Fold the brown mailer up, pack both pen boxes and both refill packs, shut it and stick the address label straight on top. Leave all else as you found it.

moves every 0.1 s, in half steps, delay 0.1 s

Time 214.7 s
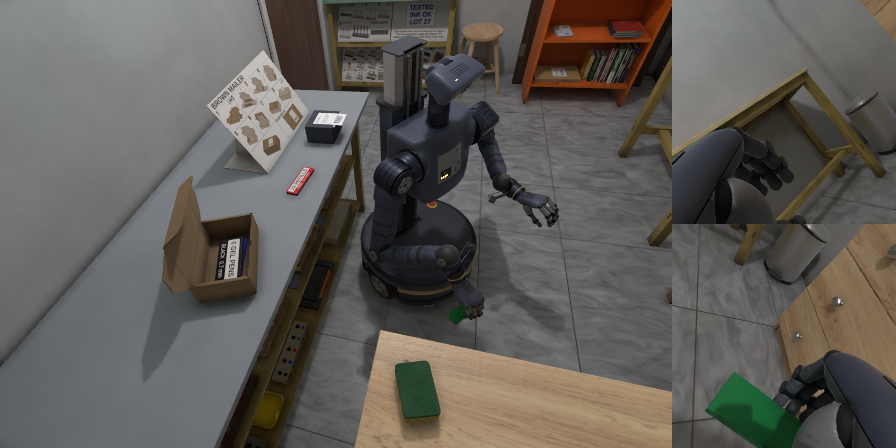C547 R580787402500600499563500422036t516517625i521568625m504568626r488567621l472564609e512780462 L667776479543571444458570557031t515476625i521430625m505429625r487429621l472428609e639755600

R500460500e500460498 L500460500e500460500
R500454500e502458496 L500454500e502458500
R500448500e504458494 L500448500e504456500
R500450500e504458496 L500452500e504456500
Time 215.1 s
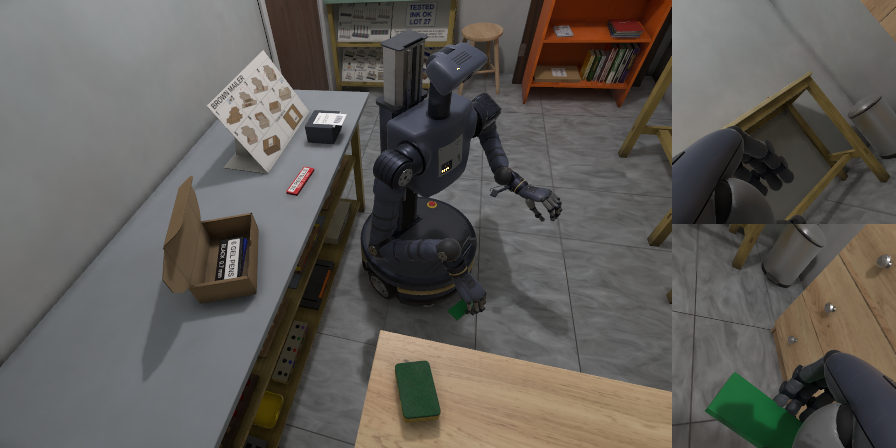C547 R580776402500600499563500422036t516517625i521568625m504568626r488567621l472564609e512769462 L667765479543571444458570557031t515476625i521430625m505429625r487429621l472428609e640744600

R500456500e502458498 L500456500e502458500
R500460500e500460500 L500460500e500460500
R500460500e500460500 L500460500e500460500
R500460500e500460500 L500460500e500460500
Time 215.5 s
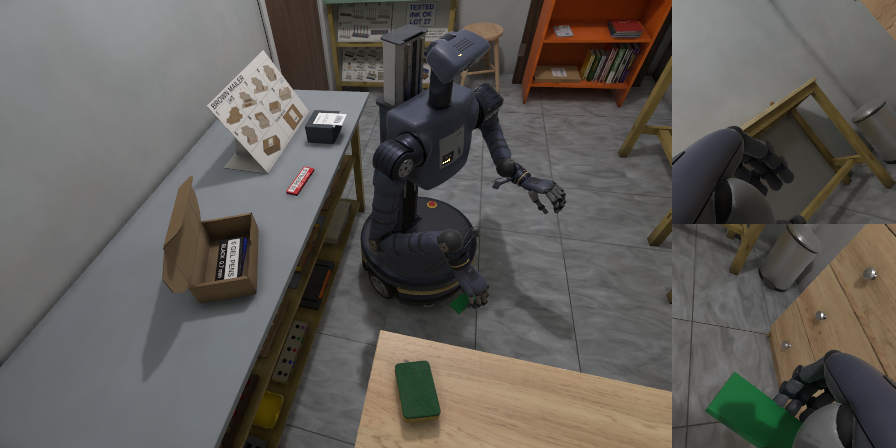C547 R581768402500600499563500422036t516517625i521568625m504568626r488567621l472564609e512763462 L667757479543571444457570557031t515476625i521430625m505429625r487429621l472428609e640737600

R500458500e500460500 L500458500e500460500
R500460500e500460500 L500460500e498460500
R500460500e500460500 L500460500e500460500
R500462500e500460500 L498460500e500460500
